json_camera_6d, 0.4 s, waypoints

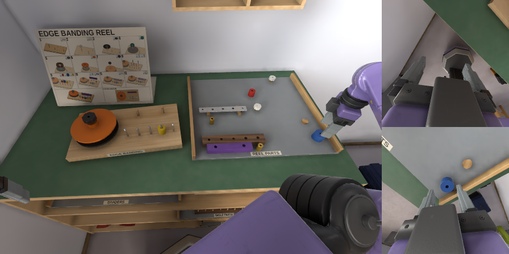R 475 1 636, -1 62 79, 40 -72 57, 55. L -433 182 405, 0 61 79, 85 -41 32, 94. Base. Head -31 52. Camera 1382, 0 -61 -79
{"right": {"position": [0.475, 0.001, 0.636], "rotation": [-0.917, -0.319, 0.240, 0.399, -0.718, 0.570], "gripper": 0.055}, "left": {"position": [-0.433, 0.182, 0.405], "rotation": [-0.519, -0.675, 0.523, 0.854, -0.411, 0.318], "gripper": 0.094}, "base": [0.000, 0.000, 0.000], "head": [-0.547, 0.911]}

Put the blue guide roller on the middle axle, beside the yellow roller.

{"right": {"position": [0.484, 0.028, 0.672], "rotation": [-0.922, -0.304, 0.240, 0.387, -0.725, 0.570], "gripper": 0.055}, "left": {"position": [-0.433, 0.183, 0.405], "rotation": [-0.519, -0.676, 0.523, 0.855, -0.411, 0.318], "gripper": 0.094}, "base": [0.000, 0.000, 0.000], "head": [-0.549, 0.910]}
